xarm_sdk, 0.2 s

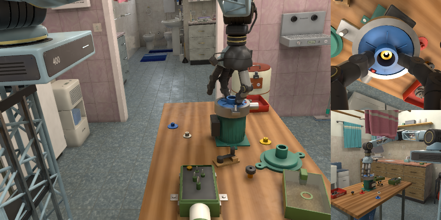R 645 185 168, -2 2 -100, -49 87 3, 32, tips 0 -29 175, 30 94 177, 0 27 177, -30 94 177. Base. Camera 486 -658 488, -8 92 -39, 100 6 -7
arm.set_servo_cartesian([645.2, 185.2, 167.8, 178.4, -0.6, -150.5])
arm.set_gripper_position(180)
arm.move_thumb(0.0, -28.8, 175.1)
arm.move_index(30.3, 94.1, 177.0)
arm.move_middle(0.0, 26.7, 177.4)
arm.move_ring(-30.3, 94.0, 177.0)
base.move(0.0, 0.0, 0.0)

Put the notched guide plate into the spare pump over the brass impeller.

arm.set_servo_cartesian([644.1, 185.0, 162.6, 178.7, 0.0, -150.4])
arm.set_gripper_position(93)
arm.move_thumb(0.0, -10.7, 169.4)
arm.move_index(30.3, 94.0, 177.1)
arm.move_middle(0.0, -3.2, 166.1)
arm.move_ring(-30.3, 93.8, 177.1)
